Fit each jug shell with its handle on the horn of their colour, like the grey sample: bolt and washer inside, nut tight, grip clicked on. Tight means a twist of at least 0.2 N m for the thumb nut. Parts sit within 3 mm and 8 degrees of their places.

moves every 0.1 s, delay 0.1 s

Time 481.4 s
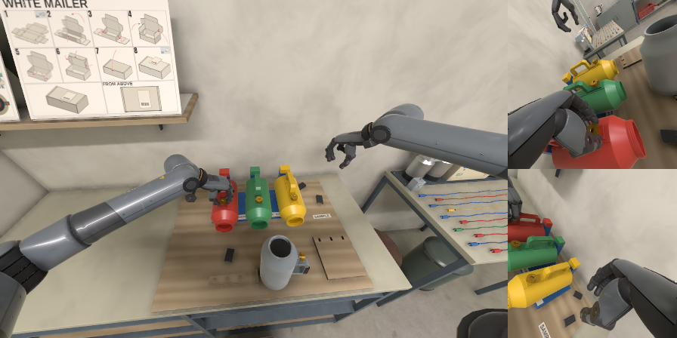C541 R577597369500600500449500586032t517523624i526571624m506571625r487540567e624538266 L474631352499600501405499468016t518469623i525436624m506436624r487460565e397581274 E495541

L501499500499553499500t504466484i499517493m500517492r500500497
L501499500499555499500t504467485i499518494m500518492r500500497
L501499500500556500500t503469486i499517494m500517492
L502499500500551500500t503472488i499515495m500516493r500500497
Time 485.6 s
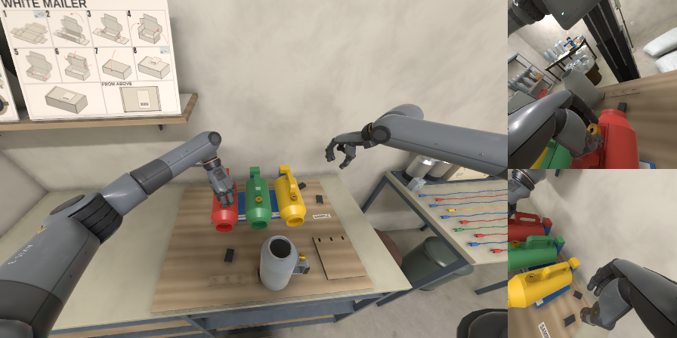C541 R577598369500600500449500586032t517523624i526571624m506571625r487540567e624538266 L474631352500600501429500570020t519471623i525436624m506434625r487460562e417577292 E495541

L499501499500450500500i500497500
L499501499500445500500t500501499m500499500
L499500499500445500500t500500499i500499500
L500500499500446500500i500501500
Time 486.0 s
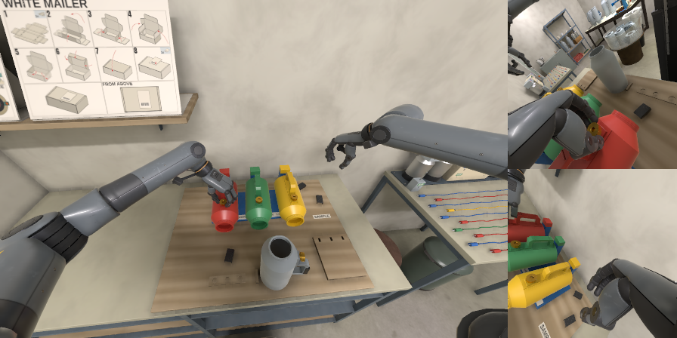C541 R577598369500600500449500586032t517523624i526571624m506571625r487540567e624538266 L474631352499600500400499505024t518473623i525433624m506431625r487460563e401580279 E495541

L502500499501449500500t498500501i500500501m500503500r500500504e479511471
L502499499501459499500t498499501i500503501m500505500
L501499500501472499500t499498501m500505500
L500500501501494500500t500496501i500504500m500504500
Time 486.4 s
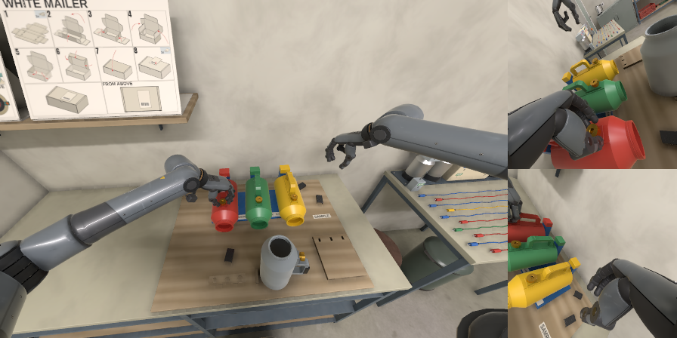C541 R577597369500600500449500586032t517523624i526571624m506571625r487540567e624538266 L474631352500600500418500442022t517473623i525434625m506434625r487460566e395584270 E495541

L500501500500517500500t501491498i500505499m500505498
L499501500500535501500t503474490i499512495m500512494r500500497e509493516
L499501501500546500500t504467485i499516494m500516492
L500500501500552500500t503472488i499514494m500514493r500500497
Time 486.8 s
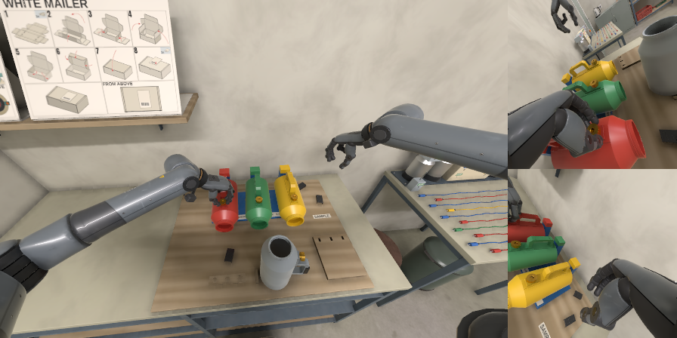C541 R577597369500600500449500586032t517523624i526571624m506571625r487540567e624538266 L474631352499600501405499469016t518470623i525437624m506436624r487460565e399581276 E495541

L501499501500555500500t503470487i499516494m500516493r500500497
L501499500499556500500t502471488r500500497
L501499500499554500500t502476491i499513496m500513495
L502499500499544500500t501491498i500505499m500505499r500500501
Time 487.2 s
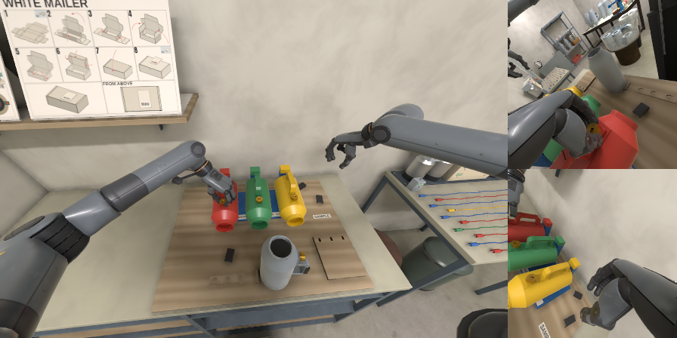C541 R577597369500600500449500586032t517523624i526571624m506571625r487540567e624538266 L474631352500600501412500547016t517469623i525437624m506436624r487460561e414578290 E495541

L502499500500531500500t501500500i500499500m500499500r500500502
L501499499500509501500t500501500i500499500
L500500499500486501500t499501499i500498499m500498499
L499501499500465501500t499501500i500498500m500497500e470507482
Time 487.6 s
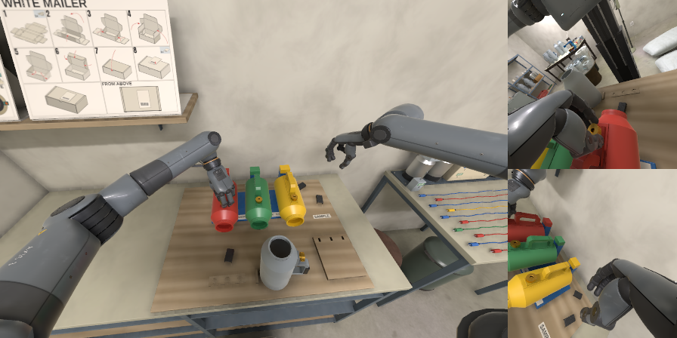C541 R577598369500600500449500586032t517523624i526571624m506571625r487540567e624538266 L474631352500600501430500571020t518472623i525436624m506435625r487460563e418577292 E495541

L498501499500452501500t499501499i500497500m500497500
L499500499500446500500
L500500499501445500500i500499500
L500500499501446500500
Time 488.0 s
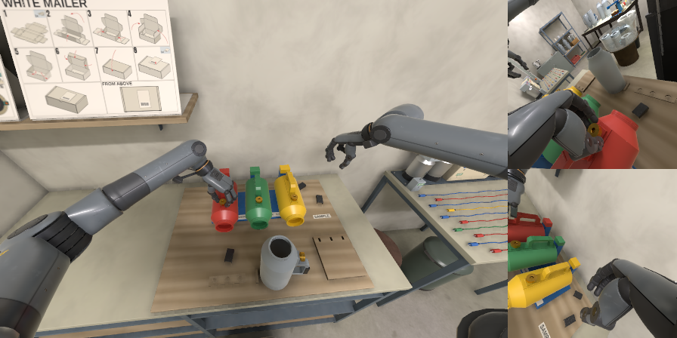C541 R577597369500600500449500586032t517523624i526571624m506571625r487540567e624538266 L474631352499600500400499509025t517474623i525433624m506432624r487460563e402581280 E495541

L501500499501448500500t500501501m500501500r500500504
L502499499501456499500t500498501i500503500m500504500
L501499500501468499500r500500503
L500500500501490499500t500496500m500504500
